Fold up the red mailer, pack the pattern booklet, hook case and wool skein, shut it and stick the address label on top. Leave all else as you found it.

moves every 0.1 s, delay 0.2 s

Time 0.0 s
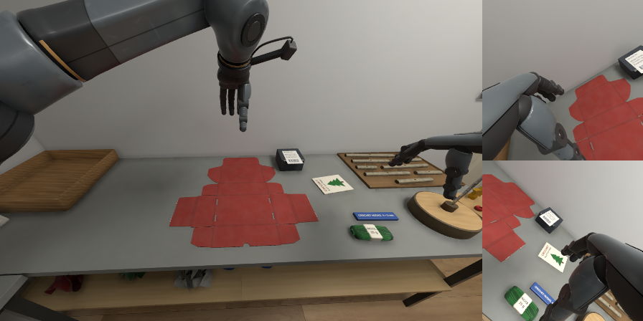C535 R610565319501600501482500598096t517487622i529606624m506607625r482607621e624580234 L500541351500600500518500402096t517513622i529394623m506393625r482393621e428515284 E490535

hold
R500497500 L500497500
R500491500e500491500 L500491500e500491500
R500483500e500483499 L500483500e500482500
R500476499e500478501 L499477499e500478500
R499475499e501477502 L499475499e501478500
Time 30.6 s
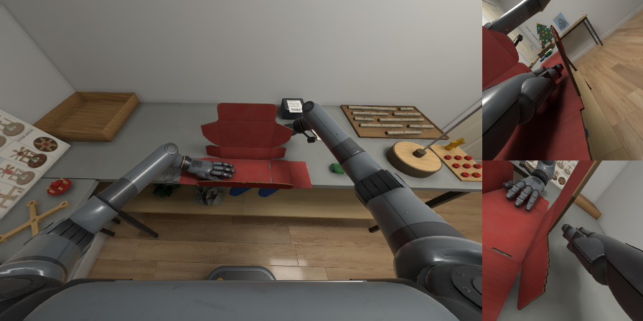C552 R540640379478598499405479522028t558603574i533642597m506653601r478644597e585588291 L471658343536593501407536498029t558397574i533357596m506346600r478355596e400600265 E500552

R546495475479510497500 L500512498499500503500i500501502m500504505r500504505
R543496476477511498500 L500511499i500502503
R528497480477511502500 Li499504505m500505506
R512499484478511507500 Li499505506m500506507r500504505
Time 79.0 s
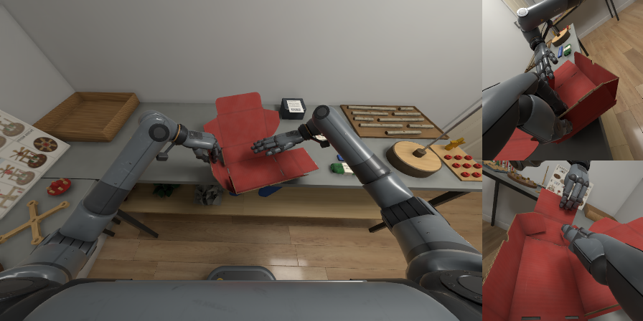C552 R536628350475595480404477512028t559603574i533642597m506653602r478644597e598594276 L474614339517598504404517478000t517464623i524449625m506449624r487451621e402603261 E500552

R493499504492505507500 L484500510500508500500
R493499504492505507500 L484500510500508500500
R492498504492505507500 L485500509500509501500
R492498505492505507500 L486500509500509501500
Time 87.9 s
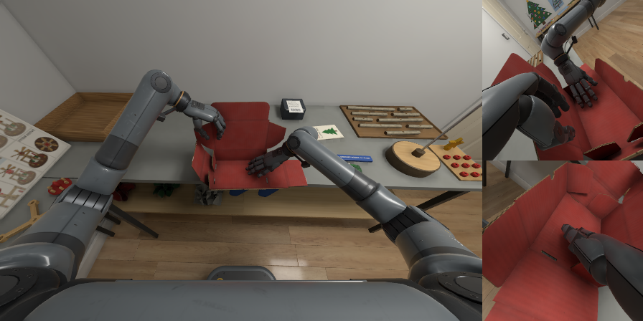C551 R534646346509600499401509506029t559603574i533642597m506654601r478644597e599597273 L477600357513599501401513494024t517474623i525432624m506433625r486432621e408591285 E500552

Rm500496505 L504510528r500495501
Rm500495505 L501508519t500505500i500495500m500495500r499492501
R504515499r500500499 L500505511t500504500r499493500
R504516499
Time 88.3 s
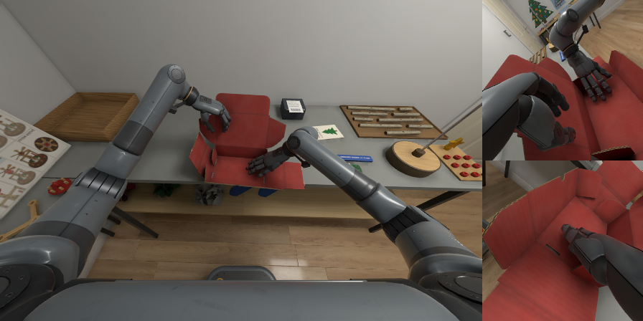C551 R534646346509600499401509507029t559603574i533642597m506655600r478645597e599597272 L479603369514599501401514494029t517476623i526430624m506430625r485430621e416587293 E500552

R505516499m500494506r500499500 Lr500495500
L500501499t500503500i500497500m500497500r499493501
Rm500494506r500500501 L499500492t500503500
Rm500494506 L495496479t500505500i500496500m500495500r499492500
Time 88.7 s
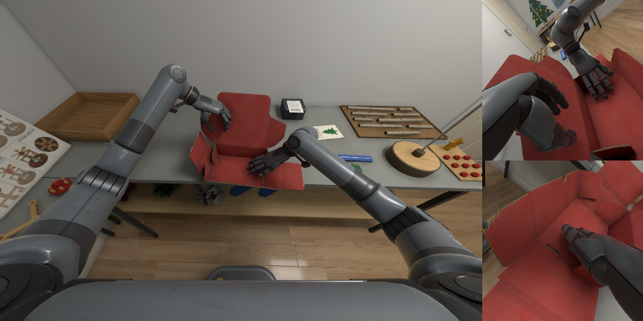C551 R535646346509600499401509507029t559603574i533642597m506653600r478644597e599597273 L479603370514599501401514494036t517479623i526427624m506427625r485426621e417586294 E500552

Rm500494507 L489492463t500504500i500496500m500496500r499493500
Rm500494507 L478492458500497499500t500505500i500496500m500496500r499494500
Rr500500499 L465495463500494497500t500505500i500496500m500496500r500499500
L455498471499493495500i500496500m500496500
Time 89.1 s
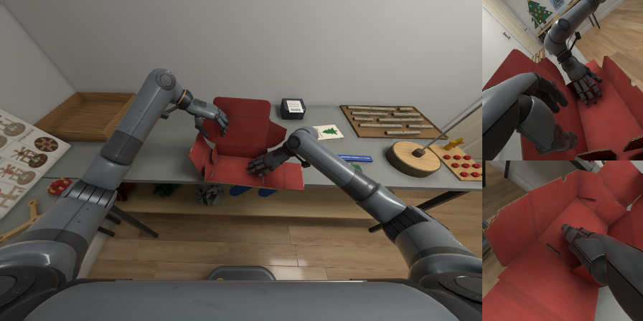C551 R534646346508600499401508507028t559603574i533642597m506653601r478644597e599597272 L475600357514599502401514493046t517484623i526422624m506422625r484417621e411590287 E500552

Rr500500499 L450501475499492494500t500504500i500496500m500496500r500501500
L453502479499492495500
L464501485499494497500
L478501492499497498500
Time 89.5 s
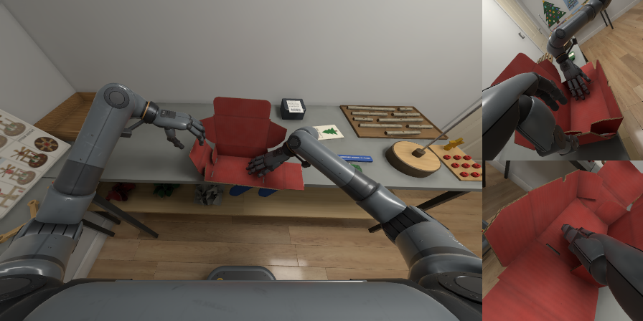C551 R535646346508600499401508507028t559603574i533642597m506653601r478644597e599597272 L455599343521598505404521482055t516489623i527417624m506417625r484416621e397596267 E500552

L491502499
R505517499m500494507
hold
hold
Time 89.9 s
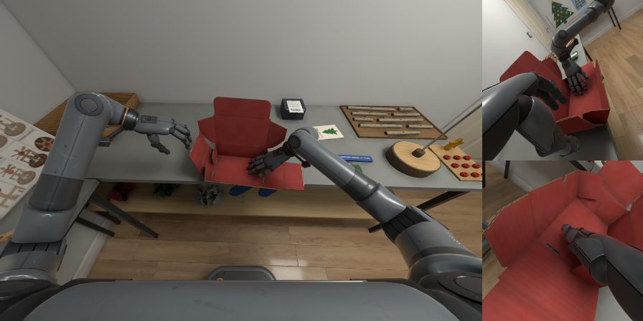C551 R535646346508600499401508507028t559603574i533642597m506653601r478644596e599597272 L447599340524597506406524478057t516490623i527417624m506416625r484416621e393597258 E500552

hold
L501502503500499500500
L501502505
L501502506
hold
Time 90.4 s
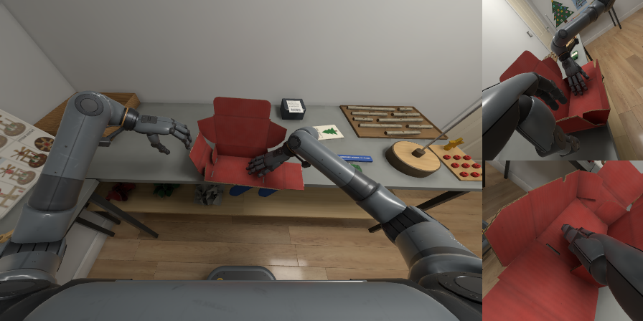C551 R534646346508600499401508507028t559603574i533642597m506653601r478644596e599597272 L447599340523597506406524477057t516490623i527416624m506416625r484416621e393597258 E500552

L501502504
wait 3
R506518499494501494500m500493507
R507518499495500492500
R507519499495500491500
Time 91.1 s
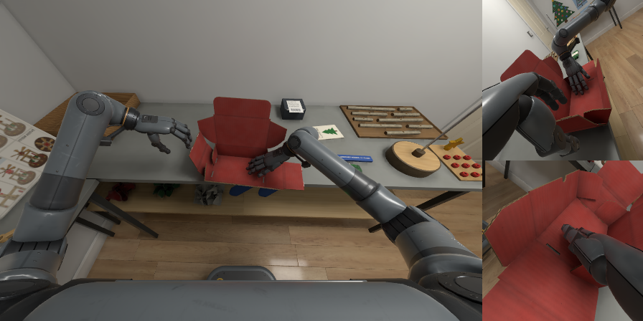C551 R534646346508600499401508507028t559603574i533642597m506653601r478644596e599597272 L447599340523597506406524477057t516490623i527416624m506416625r484416621e393597258 E500552

R507519499494501490500
R508519498494501490500m500491510
R507520499494501490500
Rr500499501
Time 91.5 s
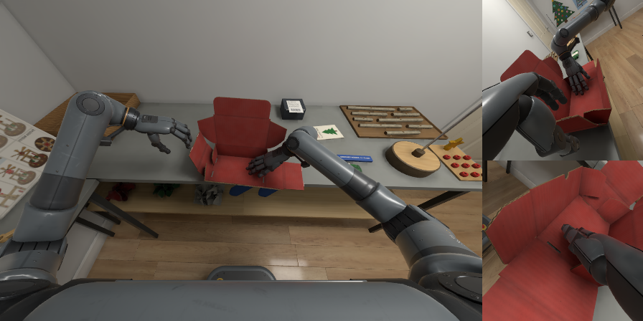C551 R535646347512599500401512506030t559603574i533642597m506656597r478644596e599597273 L447599340523597506406524477057t516490623i527416624m506416625r484416621e393597259 E500552

hold
Rm500488514r500499502
R506521498m500487514r500499502
Rm500486515
Rm500485516r500499501
Ri500499501
Rm500484516
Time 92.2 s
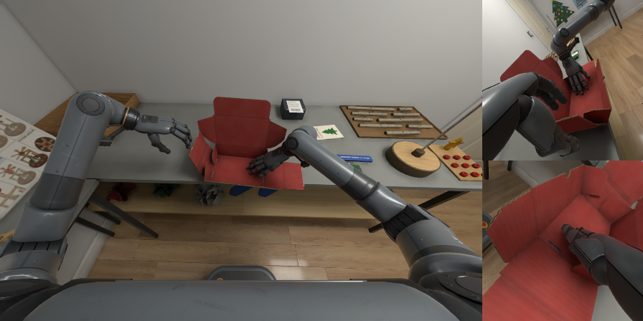C551 R535646347514599501401513506030t559603574i533643596m506657597r478644597e599597273 L447599340523597506406524477057t516490623i527416624m506416625r484416621e393597259 E500552

Rm500484517
Rm500483517
Rm500483517 L500503504t500503500i500497500m500497500r500497500
Rm500482518 L496508506500500498500
Ri500499501m500482518 L491514508500499496500
Rm500481519 L486520511501498494500t500504500i500497500m500496500r500496500
Rm500480519 L482524513502498493500t500503500m500497500r500497500
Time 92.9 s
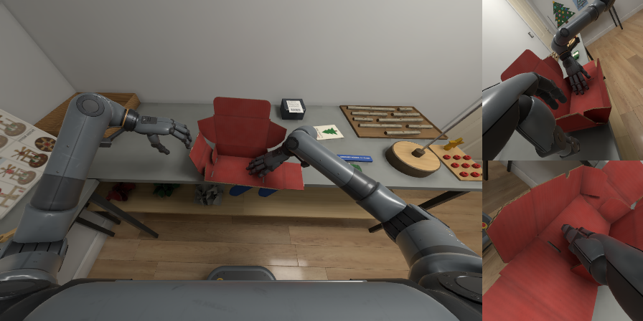C551 R535646347513599501401513506030t559603574i533643596m506656597r478644597e599597273 L446601341526596507406526477062t516492624i527414624m506414625r484414621e393597258 E500552

Ri500499501m500480520 L482526513502497492500t500505500i500495500m500495500r500495500
Rm500479520 L485527510502496492500t500502500i500497500m500498500r500498500
Ri500499502m500478521 L495528505502493492500t501506500i500495500m500495500r500495500
Ri500500501m500477521r500501500 L506528499502491492500t501503500i500498500m500498500r500498500
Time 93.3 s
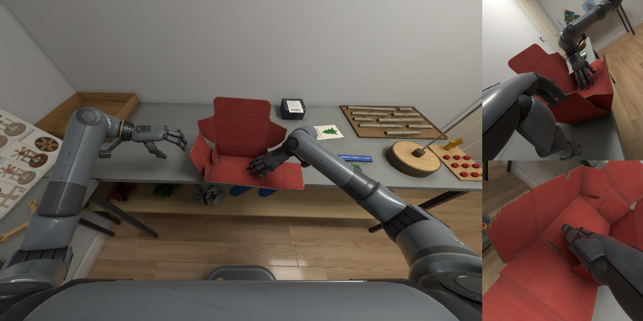C551 R535646347513599501401513506030t559603574i533642597m506656598r478644597e599597273 L438610345536593511411538474070t516497624i528410624m506409625r483409621e395601254 E500552

Rm500476522 L515524494502489493500t500504500i500496500m500496500r500496500
Ri500501500 L521518491502488495500
Ri500499501m500475522 L525510489502488496500t500502500e518516466
Ri500498503r500500499 L528504487502488497500e519514466
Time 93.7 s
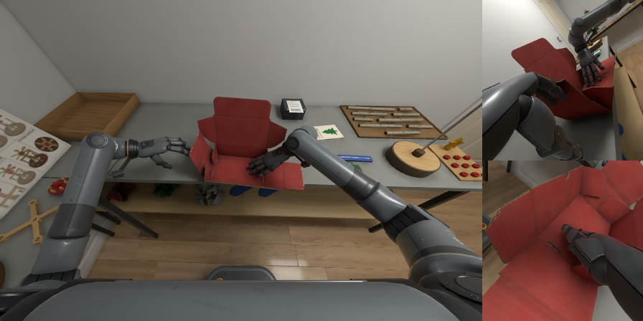C551 R535646347512599501401512506030t559603574i533642598m506656598r478645597e599597273 L442621343544587520421549463079t517501624i528406625m506406625r483406621e401609244 E500552

Ri500497503m500474523r500499500 L530502486502487498500
Ri500501498m500473523 L530503486501485498500
L531503486502481497500
Rm500473523 L532504486503477497500i500499500e547510453
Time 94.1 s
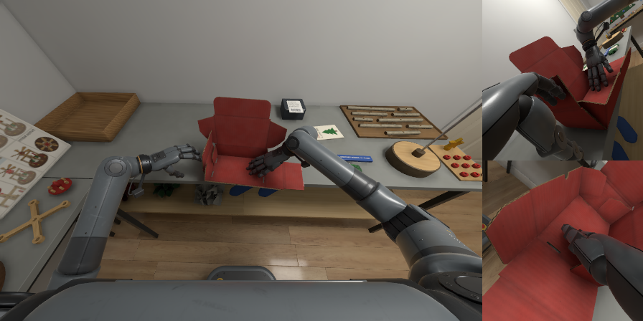C551 R535646347512599500401512506029t559603574i533641599m506655599r478644597e599597273 L454622337543584532432554450081t517502624i528405625m506405625r483405621e408615228 E500552

Ri500501499m500472523 L532506489503475498500e560508455
R508521498 L531508494502476499500i500498500e561502462
Rm500471523 L527509498501481500500e551498474
L520509501501487500500e538497484
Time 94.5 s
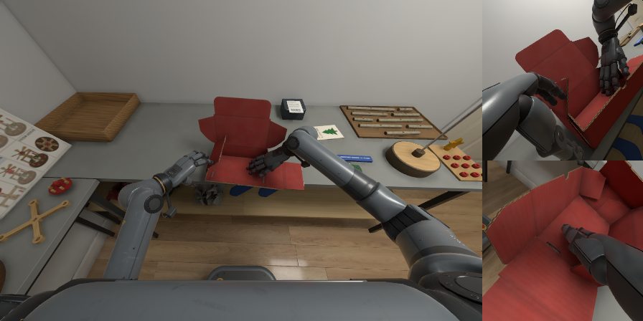C551 R535646347512599500401512506029t559603574i533643596m506655599r478644597e599597273 L466623331532581549456559432081t517502624i528405625m506405625r483405621e428619209 E500552

Rm500471524 L512508502e520498493
Rm500470523 L506506503499499501500e505500499
Rm500470524
Li500501500
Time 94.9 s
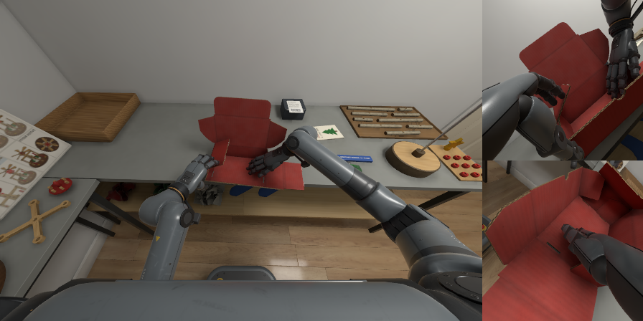C551 R535646347512599500401512506029t559603574i533643596m506654600r478644597e599597273 L472624330524579556469561427082t517502624i528403625m506405625r483405621e445618200 E500552

hold
Rm500469524
Lt500498500i500504501m500502500r500502500
L504504506498500501500t500494501m500501500
L507504510498499501500t500487501i499508501m500503500r500503500e502504509
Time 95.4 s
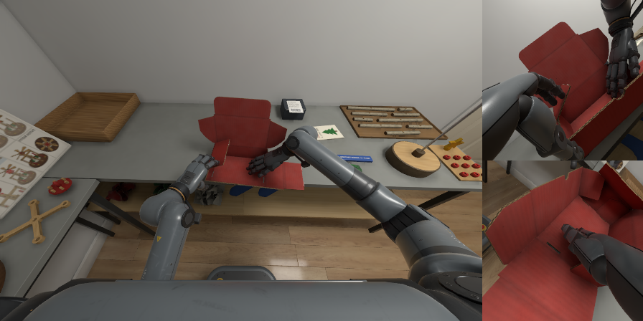C551 R535646347512599500401511506029t559603574i533643596m506654600r478644597e599597273 L472624330524579556469561427082t517502624i528403624m506405625r483405621e445618200 E500552

L510504515498499501500t501477500i499513501m500506500e500506515
L510505519497499501500t501479499i499513500m500507499r500504500e498508520
L508504523497500502500t501479498i499512500m500507499r500504500e492509525
L505504523497501502500t500494500i500504500m500502500e486508526
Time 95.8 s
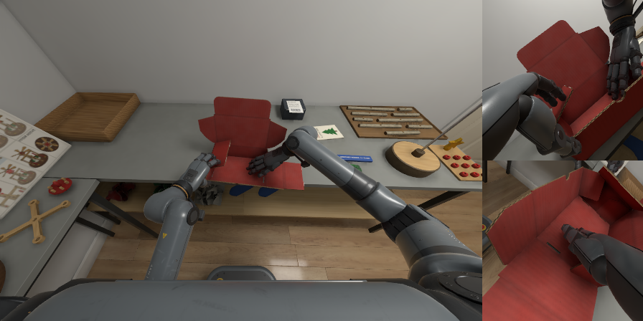C551 R535646347512599500401512506029t559603574i533643596m506654600r478644597e599597273 L474624333523580555469560426064t517490625i527411625m506408625r483407621e445619204 E500552

L502506518496500502500t500493498i499510499m500511500r501507500e487506522
L501507514495500502500t500497499i500506499m500508500e489504518
L501511511493501503500t500497500i500501500m500500499r500499500e486503518
L503514509490501504500i500497500m500493499e483502519
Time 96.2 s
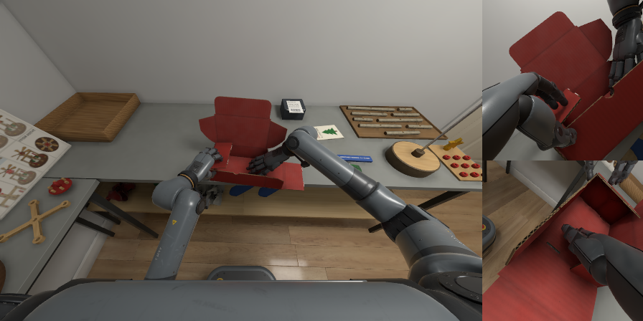C551 R535646347512599500401512507029t559603574i533643596m506654600r478644597e599597274 L476625339521583552468556424043t518478624i526421625m506416624r484412621e441622214 E500552

R508522498 L509515507488501506500t499498500i500496500m500493500r499494500e484503525
L514515506485501507500t499496499i500498500m500497500r500498500e488503531
L514517505482501508500t500496500m500499501r500498500e496502535
L512519506481500508500t501497500i500498501m500498501r500499500e497500537
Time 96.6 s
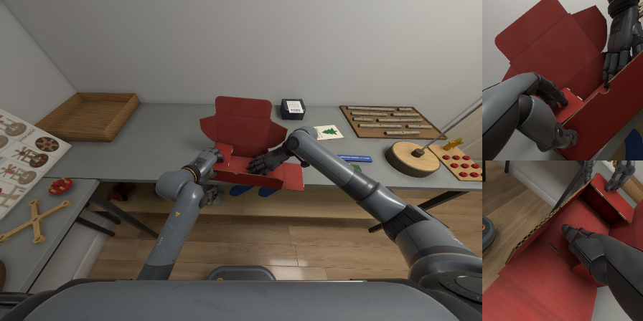C551 R535646347512599500401512507029t559603574i533643596m506654600r478644597e600597274 L478628341517590540464544417047t517481624i526421625m506414623r484411621e434623223 E500552

L505518507483499506500t501497500i500498500m500499500e498500532
L498514506487498505500t501496500i500498500m500502500r500502501
R508522497 L497509505t501495500m500504500
Lt500495499m500504500
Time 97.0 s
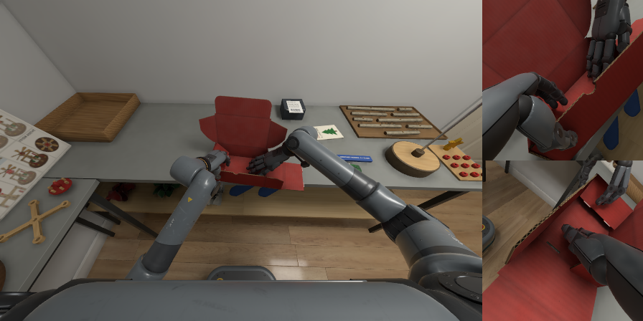C551 R535646347512599501401511507029t559603574i533643596m506654600r478644597e599597273 L481633341507598517461519410050t517482624i527419626m506412624r483406621e432624237 E500552

L500504504498500500500t500494499m500504500r500503500
L499504504m500504500
L500504504
Lt499494499r500503500
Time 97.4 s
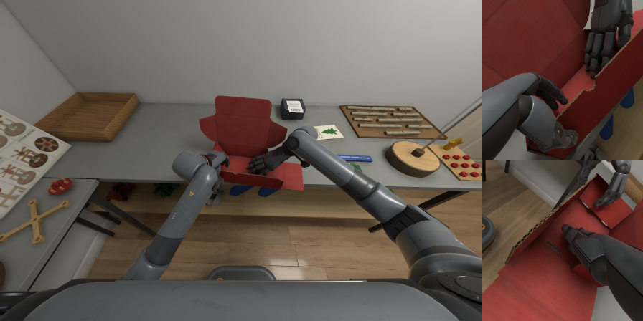C551 R535646347512599501401512507029t559603574i533643596m506654600r478644597e599597273 L481634341504599512461513409047t518481624i527418625m506416624r483406621e433624240 E500552

L499504503499501500500m500500499
L497504502499506500500
L494504501498512501500t499494499i500499500m500499500r500503501
L490503499498520501500
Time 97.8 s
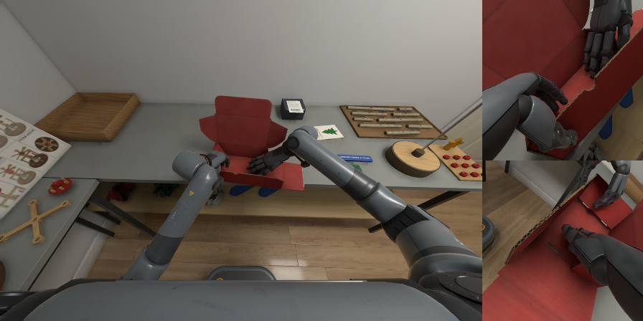C551 R535646347512599501401511507029t559603574i533643596m506654600r478644597e599597273 L481635341505599511461512409045t518480624i527418625m506419624r483407621e432624240 E500552

L487503499497527501500t498495499i500501500m500501500r500504501
L487503501497531501500
L488503505497531501500t499496499i500503500m500503500r501506500
L489502509498530501500t499496500r501506499
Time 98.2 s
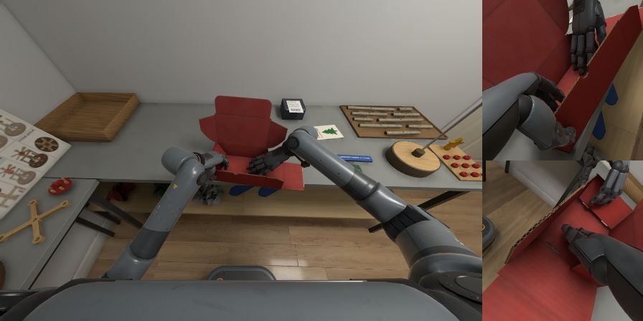C551 R535646347512599501401511507029t559603574i533643596m506654600r478644597e599597273 L477635339505600508436510424041t518475623i527417625m506419624r483408622e423621243 E500552

L491501514498528500500t498503501i500502500m500502501r500499499
L493501518498524500500t497504501m500499501r500500499
L494500520499522501500t497498499i500504499m500501500r500501500
L496500522500521501500t497487496i499509498m500504499r500503500e503486533
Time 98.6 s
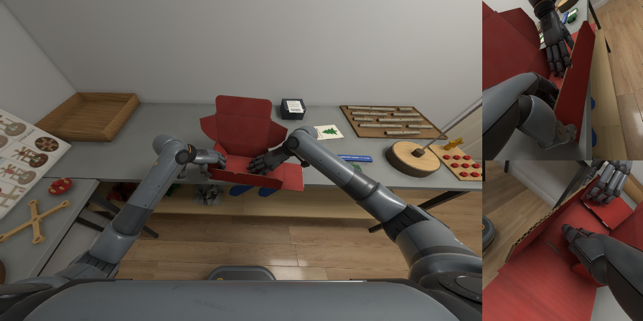C551 R535646347512599501401512508029t559603574i533643596m506654600r478644597e599597273 L473635341506600503409507459036t521473623i527420625m506421624r484411621e413614255 E500552

L498499523500520502500t496489497i499507499m500504499e507485534
L500498523499519502500t495497499i500501500m500502500
L501498523500518502500t495501500i500497500m500500501r500501500
L504501521500514502500t494497499i500501500m500502500r500501500
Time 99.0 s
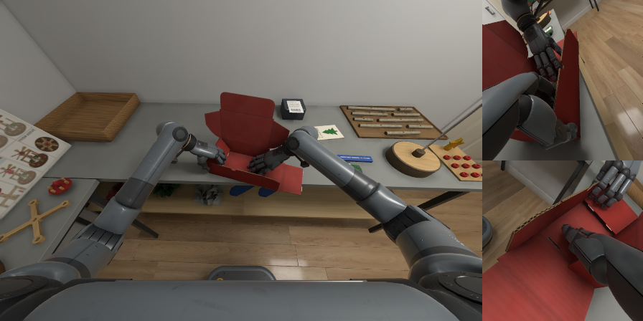C551 R536646348512599501401512510029t559603574i533643596m506654600r478644597e600597273 L471635347504600500401504489031t523472623i526427624m506422624r484413621e414608268 E500552

L506503517500510502500t493496499m500503500
L505503512501506502500t493494499i500502500r500502500
L503503509501503500500t492492498
L499503507500502495500
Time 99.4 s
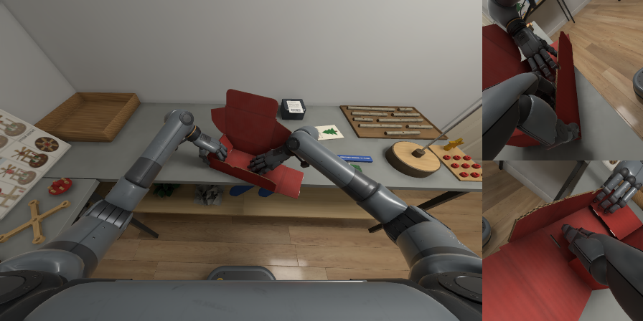C551 R536646348512599501401512511029t559603574i533643596m506653601r478644597e600597272 L472636355501600499400501508032t525473623i526426624m506422625r484414621e417602280 E500552

L496502507500502493500t492490498i500503500m500503499r500502500
L497502506500502495500
Lt492491498i500507499m500504499r500502500
Rm500471523 Lt492490497i499509498m500505499r500502500
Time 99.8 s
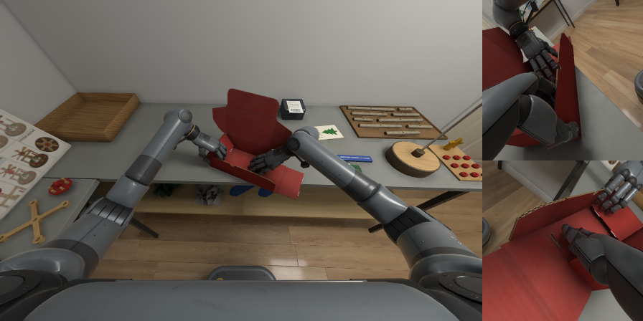C551 R536646348511599501401511512028t559603574i533643596m506653601r478644597e600597272 L471636356506600499401506510030t525471622i526425624m506423625r484416621e418602280 E500552

hold
Lt491488497i499510499m500505499r500503500
Lt491487496
Rm500471522 Lt491486495i499511498m500504499r500503500
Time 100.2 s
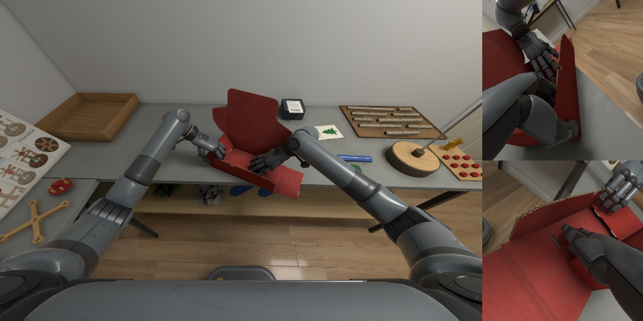C551 R536646348511599501401511511029t559603574i533643596m506653601r478644597e600597272 L471636356507600499401507510028t525470622i526426624m506425624r484418621e417602280 E500552

Lt492485495i499512498m500504499r500503500
Lt492484495m500504499r500503500
Lt491483494i499513497m500504499r500503500
Lt491482494r500503500
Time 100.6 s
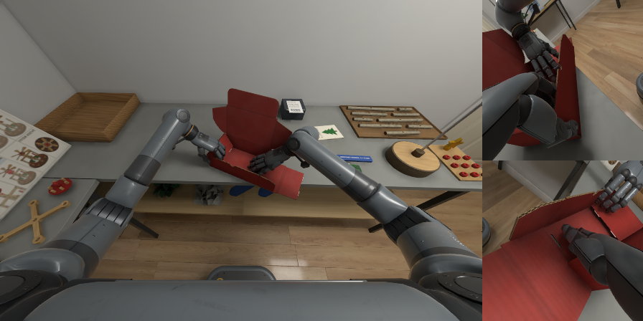C551 R536646348511599501401511511028t559603574i533643596m506653602r478644597e600597272 L471636356507600498401507510026t525469622i526426624m506426624r485421621e417602280 E500552

Lt491481493i499514497m500504499r500503500
Lt492480492i499514497r500503499
Rm500472521 Lt492479492i499515497r500503499
hold
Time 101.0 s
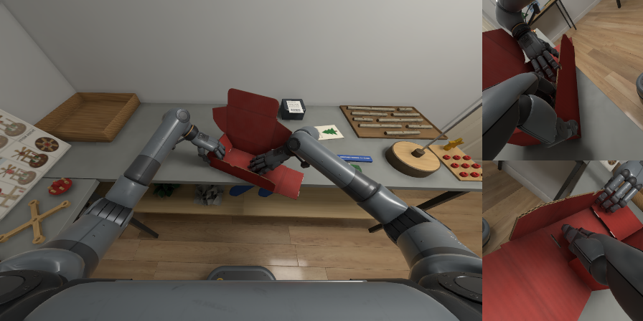C551 R536646348511599501401511511028t559603574i533643596m506652602r478644597e600597272 L471636356507600498401507509024t525468622i526427624m506429623r485423621e417602280 E500552

Lt492477491i499516496m500503499r500503500
Lt495484495i499512498m500502500r500502500
Rm500473521 L500502505t498495499i500503500m500501500r500501500
Lt500501500i500499500m500499500r500499500
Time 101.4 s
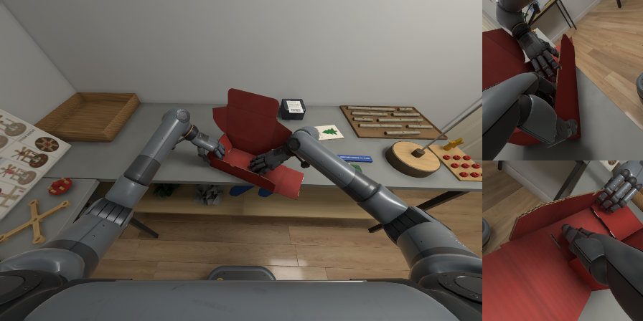C551 R536646348511599501401511511028t559603574i533643596m506652602r478644597e600597272 L471636356507600498401508509022t525467622i526427624m506430623r485425620e417602280 E500552

L499502504500503499500i500499500m500498500r500498500
L498502504500503499500t498500500i500501500m500499500r500499500
L497502504t497500500i500501500m500499500
L496501504501502500500t497504500i500498500m500497500r500497500
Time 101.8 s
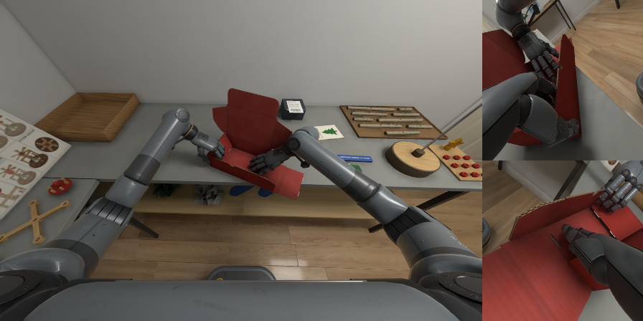C551 R536646348511599501401511511028t559603574i533643596m506652602r478644597e600597272 L470636356508600498401508511025t528468622i526425624m506429623r485424621e417602280 E500552

Rm499474521 L495501504t493517501i501491500m500490500r499491500
L495502505500502500500t491523501i501489500m500487501r499489500
L498502507500504500500t489523500i501493500m500488500r499490500
R505523494 L502502511500506501500t494506500i500501500m500494501r500496500
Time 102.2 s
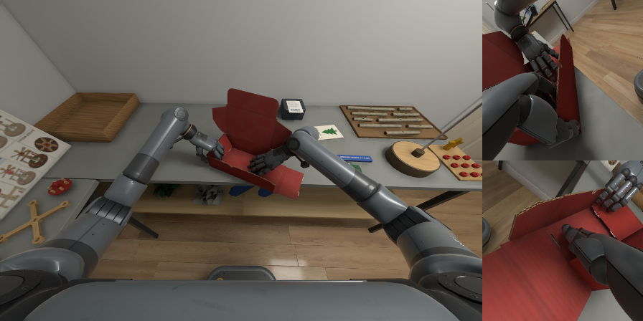C551 R536646348511599501401511511028t559603574i533643596m506653602r478644597e600597272 L469635357508600499401508513034t526473622i526421624m506423624r484419621e417601281 E500552

L505501517500509501500t498498500i499505500m500499500
R506523493 L507501522500510501500i500503500m500498500r500499500
L507501520500508501500t500495500m500499500r500500501
L507501515500506501500t500496500m500500501
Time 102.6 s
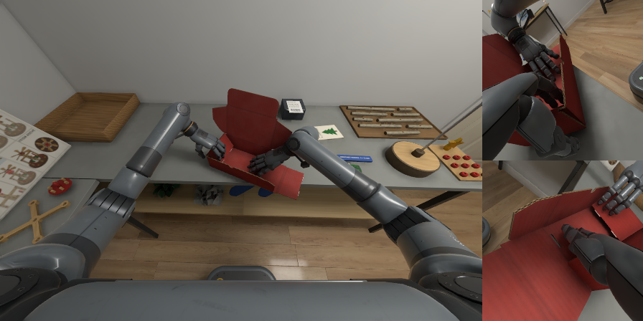C551 R536646348511599502401511511028t559603574i533643596m506653601r478644597e600597272 L469635361507600499403507522058t516489623i527417625m506412624r484410621e420597286 E500552

L506500512500505501500t500496500
L506500511501504501500t500497500i500501500r500499500
L506501511501504501500t500497500m500500499
L507501511500504501500
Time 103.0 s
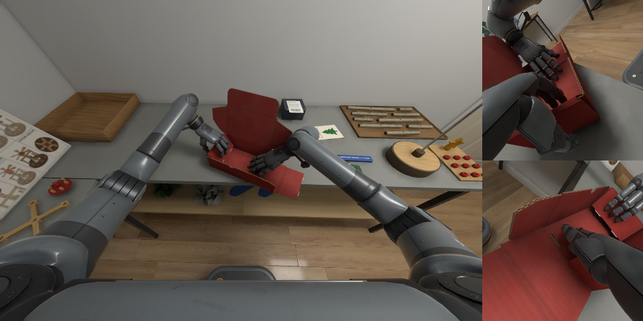C551 R536646348512599501401511511029t559603574i533643596m506653601r478644597e600597272 L472635367506600498406506533054t517484623i527417624m506412625r484409622e426591294 E500552

L509503512500504502500t500498500
L509506512501504503500t500498500
L508506509501503502500
L504505507500502500500t500498500r500499500
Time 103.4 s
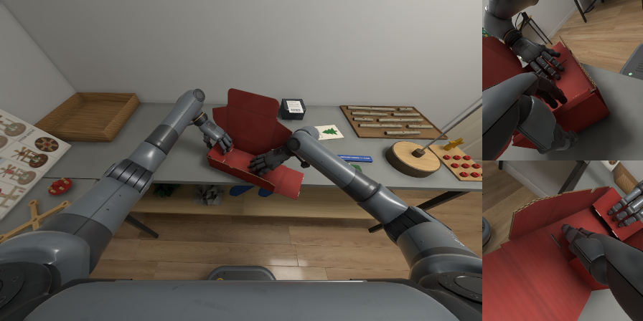C551 R536646348511599501401511511029t559603574i533643596m506653601r478644597e600597272 L475634371504600499408504539051t517482623i527416624m506412624r483408621e432586299 E500552

L498503506498501497500
L495501506497500494500
L496501505498500495500i500503500m500501500
Rm499473521 L498502504499500498500t500497499i500505500m500502500
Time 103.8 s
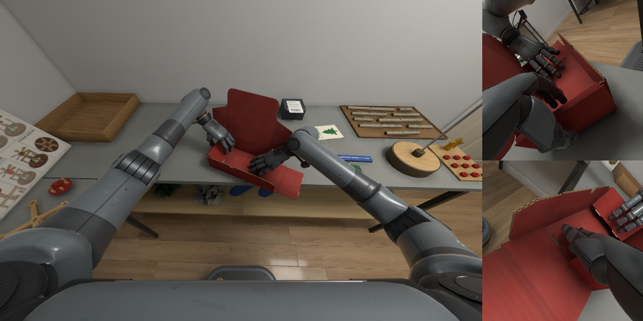C551 R536646348512599501401511511029t559603574i533643596m506653601r478644597e600597272 L476636373504600499409504542049t517480623i527416624m506412624r483408621e437581302 E500552

hold
Lt500497500i500505500
L500502502i500505500m500501500
Rm499473521 Lm500501500
